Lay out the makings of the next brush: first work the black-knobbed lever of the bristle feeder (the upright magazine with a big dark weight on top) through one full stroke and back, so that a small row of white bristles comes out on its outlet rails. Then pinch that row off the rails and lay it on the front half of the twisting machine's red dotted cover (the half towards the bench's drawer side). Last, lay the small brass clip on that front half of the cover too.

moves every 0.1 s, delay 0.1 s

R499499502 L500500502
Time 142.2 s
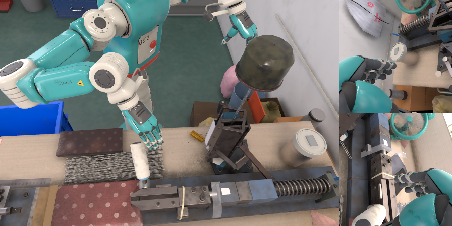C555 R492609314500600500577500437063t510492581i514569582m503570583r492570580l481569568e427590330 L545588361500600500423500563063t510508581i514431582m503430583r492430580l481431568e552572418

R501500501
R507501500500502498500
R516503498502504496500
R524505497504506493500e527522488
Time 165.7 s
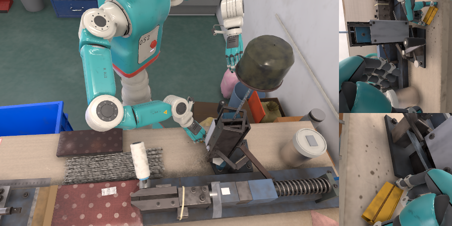C555 R531663341510598514580500440037t510499583i510562584m504529549r494526543l486526539e464614329 L557619382547587483534500594041t510495582i514444582m503444583r492444580l482443572e554589457

R499500501t500505500i500501499
Rt500506500i500501499
Ri500506498
Rt500503500i500503499
Rt500508501i500496501m500500499r500500499l501500499
Rt500511500i500493501m500500498r500500498l501500498
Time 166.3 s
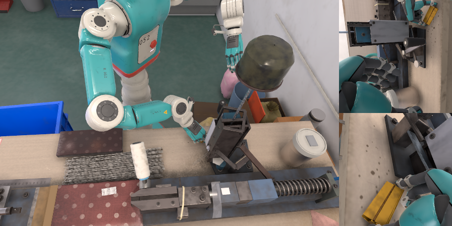C555 R531663341510598514580500440035t510501582i510563584m504529549r494526543l486526539e464614329 L557619382547587483534500594041t510495582i514444582m503444583r492444580l482443572e554589457

R499497500
R498494501m500500498r500500498
R496490503t501508500i500492501m500500498r500500498l500500498
R494487504t501508500i500491501m500500498
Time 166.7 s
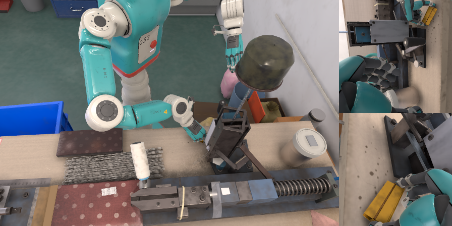C555 R531661342510598514580500440032t509504582i510563584m504529546r494526541l486526537e463613328 L557620382546587483534500594041t510495582i514444582m503444583r492444580l482443572e554589457

R492484506m500500498r500500498e497491496
R491484507
R493490505
R497496502i501492501m500500498r499501499l500501499
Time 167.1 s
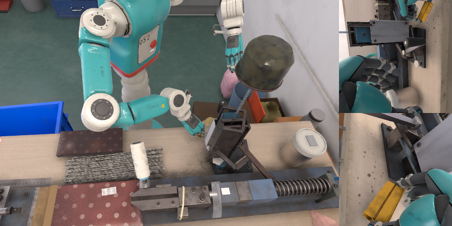C555 R528655344510598514580500440032t510504582i509562584m504529544r494526539l486526535e461610327 L557619382547587483534500594041t510495582i514444582m503444583r492444580l482443572e554589457

hold
hold
hold
hold
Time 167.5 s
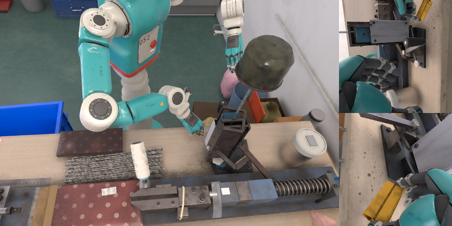C555 R528655344510598514580500440032t510504582i510562584m504529542r493527538l486527535e462610327 L557619382546587483534500594041t510495582i514444582m503444583r492444580l482443572e554589457

R488494500
R476489498
R464489493
R457493488
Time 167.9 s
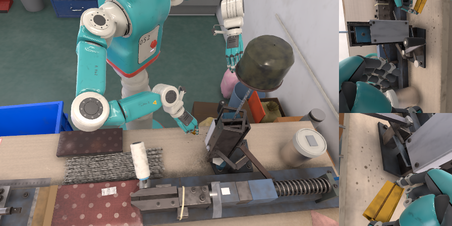C555 R521652343511598514580500441032t510504582i510562584m504529542r493527538l486527535e457608326 L557619382546587483534500594041t510495582i514444582m503444583r492444580l482443572e554589457

R454498483500501500500
R454501480500503500500
R462502482500509500500
R471502486500515500500
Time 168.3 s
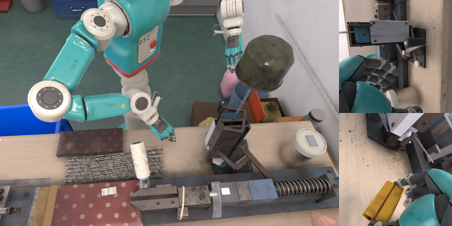C555 R503652335511598513578499438032t510504582i510562584m504529542r493527538l486527535e437601327 L557619382547587483534500594041t510495582i514444582m503444583r492444580l482443572e554589457

R476502489500518500500
R476501489500519500500
R476500489500520500500
R476500490500519500500
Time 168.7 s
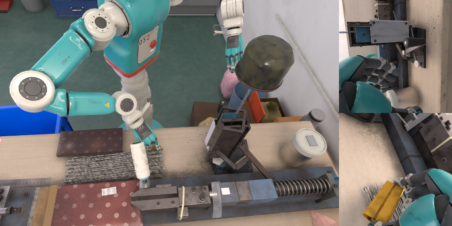C555 R492652329514598510559500419032t510504582i510562584m504529542r493527538l486527535e429597330 L557619382547587483534500594041t510495582i514444582m503444583r492444580l482443572e554589457

R476500490500519500500
R476499490500519501500
R476498490500519501500
R476498490500519500500
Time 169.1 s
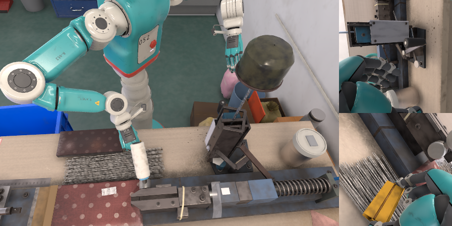C555 R481652323516599505531500405032t510504582i510562584m504529542r493527538l486527535e423593333 L557619382547587483534500594041t510495582i514444582m503444583r492444580l482443572e554589457

R476497490499519500500
R477496490499519500500
R477496490500519500500
R476495490500519500500
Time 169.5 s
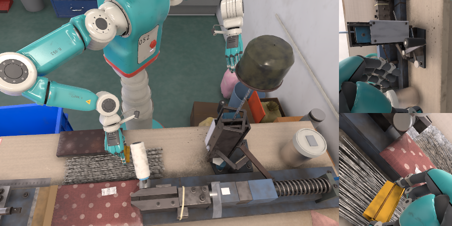C555 R473651318517598501507500400032t510504582i510562584m504529542r493527538l486527535e420590335 L557619382547587483534500594041t510495582i514444582m503444583r492444580l482443572e554589457

R476494490500519500500e492496508
R477494490500519500500
R478494489500519500500
R478494489500519500500
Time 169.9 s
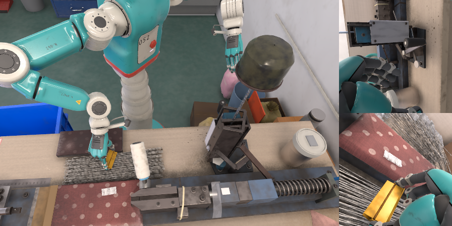C555 R463649313517598496478500402032t510504582i510562584m504529542r493527538l486527535e416587339 L557619382547587483534500594041t510495582i514444582m503444583r492444580l482443572e554589457

R478493489500519500500
R479492488499519501500
R480493486499519501500
R481494484500519500500
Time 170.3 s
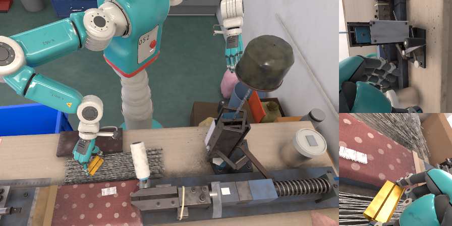C555 R454646307515599491452499412032t510504582i510562584m504529542r493527538l486527535e414585341 L557619382547587483534500594041t510495582i514444582m503444583r492444580l482443572e554589457

R483496482500519500500
R487498481500519500500
R492503480500518500500
R496507481500517500500
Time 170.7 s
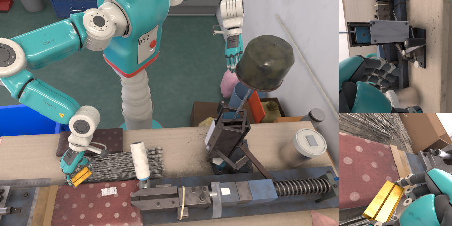C555 R448645299512599488429500429032t510504582i510562584m504529542r493527538l486527535e415586340 L557619382547587483534500594041t510495582i514444582m503444583r492444580l482443572e554589457

R500510485499515500500
R502511491499512500500
R501511495500507501500
R500510498500503500500t500506500i500494501r500501500
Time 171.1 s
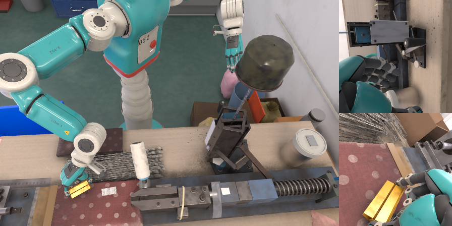C555 R448650292509599485416500445032t510504582i510562584m504529542r493527538l486527535e422591334 L557619382547587483534500594041t510495582i514444582m503444583r492444580l482443572e554589457

R500506500t500502500i500498500r500501500
R501503501t500499500i500501500r500499500
Rt500497500i500503499r500499500
R500500501t500495500
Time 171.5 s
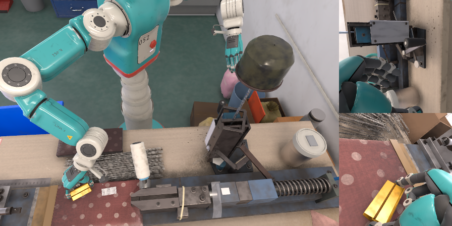C555 R448652292509598485416500446033t510503582i510564583m504529542r493527538l486527535e423592333 L556619382547587483534500594041t510495582i514444582m503444583r492444580l482443572e554589457

Rt500488499i500503499m500500503r500500502l500500502
Rt500487498i500505499m500500504
Rt501489497i500507498m500500504l500499502
R499498501t500498500i500506498m500500504r500500501l500500501
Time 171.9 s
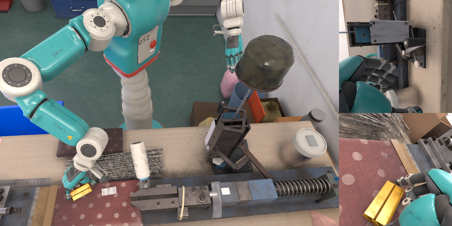C555 R449653292509598485416500446048t510491581i510568582m504529546r493527540l486527536e423592333 L557619382547587483534500594041t510495582i514444582m503444583r492444580l482443572e554589457

R499492502t500502501i500502499r500500501l500500501
R500484504i500499500r500500501
R500474509i500498501r500500501l500500501
R499467515r500500501
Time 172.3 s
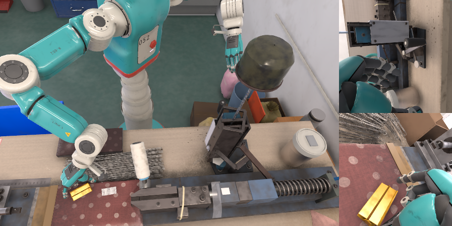C555 R448646293509598485416500446047t510493581i510569582m504529549r493527541l485527537e420590335 L557619382547587483534500594041t510495582i514444582m503444583r492444580l482443572e554589457

R498465523r500500501l500500501
R498468529r500500501
R498475528r500500502l501499501
R498484523l501499501
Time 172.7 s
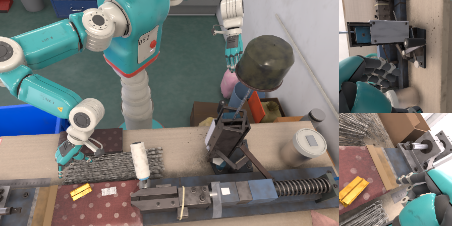C555 R448634302509598485416500446046t510493582i510569582m504529549r493527542l485526538e415586340 L556619382547587483534500594041t510495582i514444582m503444583r492444580l482443572e554589457

R499492513
R499497505
hold
hold
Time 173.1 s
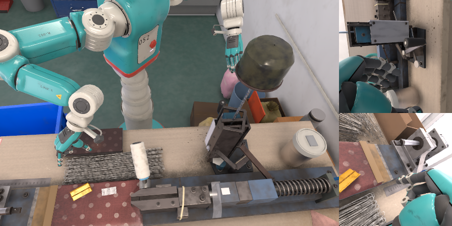C555 R447631307509598485416500446046t510493582i510569582m504529549r493527544l486526539e413584343 L557619382547587483534500594041t510495582i514444582m503444583r492444580l482443572e554589457

hold
hold
hold
hold
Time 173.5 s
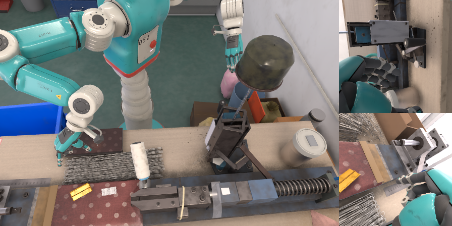C555 R447631307509598485416500446046t510493582i510569582m504529549r493527544l486526539e413584343 L557619382547587483534500594041t510495582i514444582m503444583r492444580l482443572e554589457

hold
hold
hold
hold
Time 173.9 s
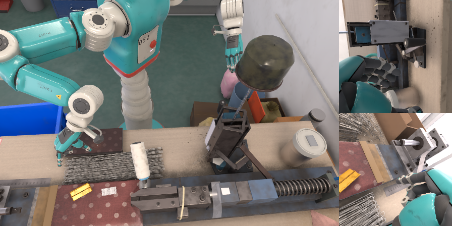C555 R447631307509598485416500446046t510493582i510569582m504529549r493527544l486526539e413584343 L557619382547587483534500594041t510495582i514444582m503444583r492444580l482443572e554589457

done
